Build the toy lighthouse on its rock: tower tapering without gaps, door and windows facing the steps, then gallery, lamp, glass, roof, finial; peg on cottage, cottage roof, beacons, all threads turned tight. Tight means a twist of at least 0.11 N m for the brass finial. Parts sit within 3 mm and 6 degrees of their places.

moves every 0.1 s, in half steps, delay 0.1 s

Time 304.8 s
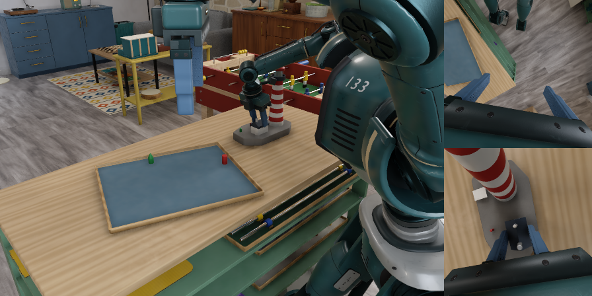C527 R532641576522596519566500425041e587558550 L488547380499600500494500400110e532506320

hold
hold
R500496498
R495474493
R486446486500500500476
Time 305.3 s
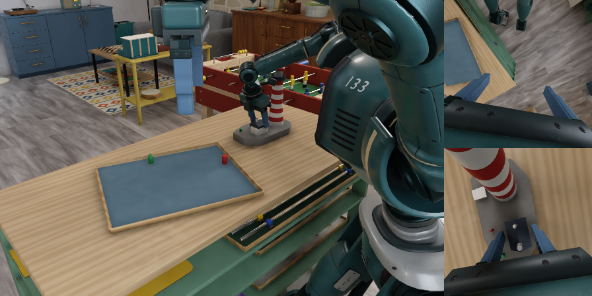C527 R532641575522596519566500425055e587558550 L488547380499600500494500400110e532506320

R470440464500498500500
R455454438500494500500
R446478417500490500500
R443498408500488500500
R441510406500486498500
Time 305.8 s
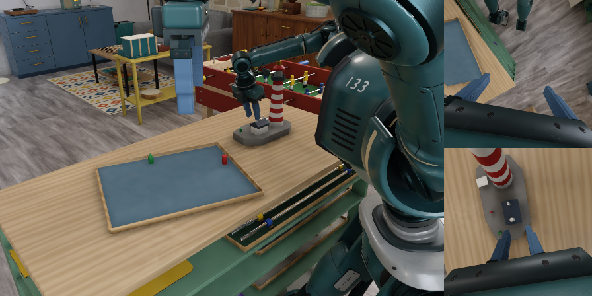C527 R524630563521596520569500428031e585558550 L488547380499600500494500400110e532506320

R441512406500486498500
R441512404500488500500e428522499
R443514405500488502500e426516497
R443524406500488500500
R446534413500488500500
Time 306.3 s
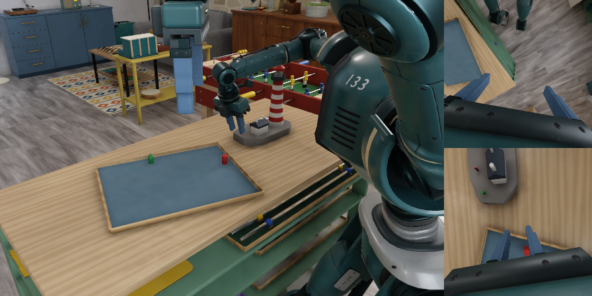C527 R509633538519596523577500436031e568564550 L488547380499600500494500400110e532505320

R458540430500488500500
R470536450500492502500
R483522472498496502500
R493508489498498500500
hold
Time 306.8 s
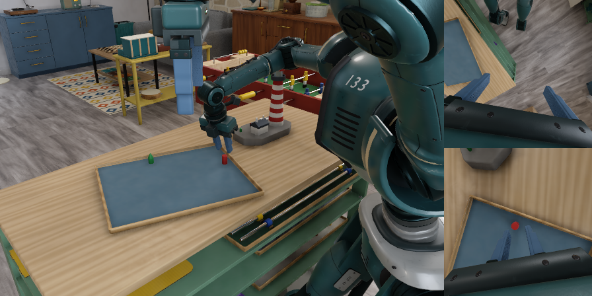C527 R499641522517596524582500442031e552569546 L488547380499600500494500400110e532506320

hold
hold
hold
R502524514
R505548527
R505560525
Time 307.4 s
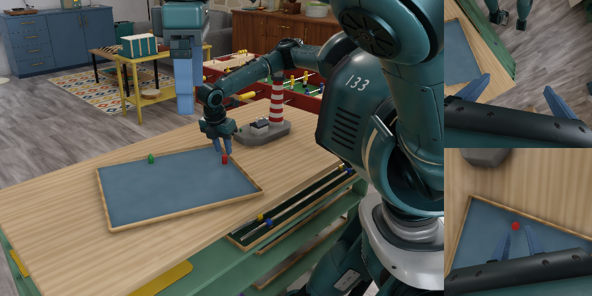C527 R499644524517596524582500443031e552570546 L488547380499600500494500400110e532506320

R503552510
R500532502
hold
hold
R500500498500500500469
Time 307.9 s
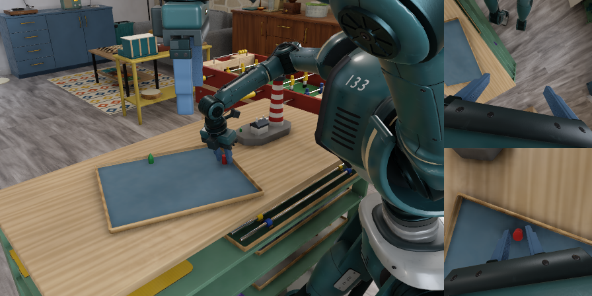C527 R499653526517596524582500443031e552573546 L488547380499600500494500400110e532506320

hold
hold
hold
hold
hold
R500468500
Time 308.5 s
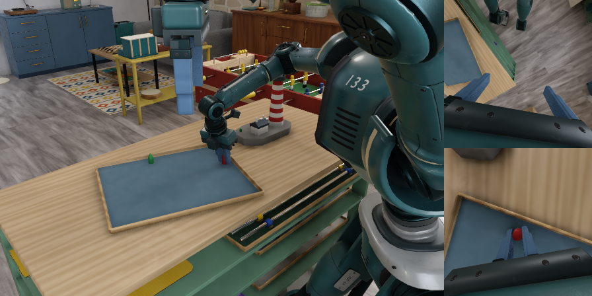C527 R499653526517596524582500443017e552573546 L488547380499600500494500400110e532506320

R500436500
R500408502
R503400506
R511408529
R521426557
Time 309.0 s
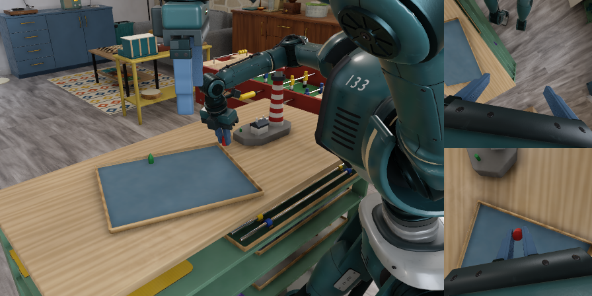C527 R499634527516596524582500443017e556568548 L488547380499600500494500400110e532506320

R532458582
R539486595
R540500602
R540500604
R540500604
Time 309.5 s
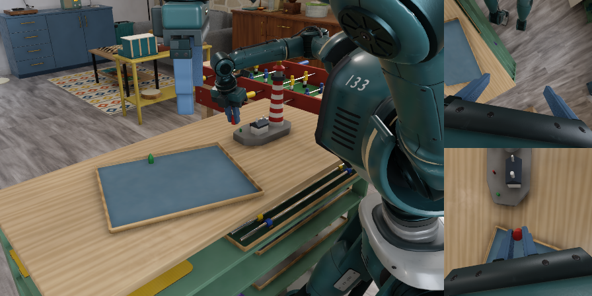C527 R508626550517596524582500443017e571562551 L488547380499600500494500400110e532506320

R540500602
R540506602500500500500
R538516599
R534540589
R529560574
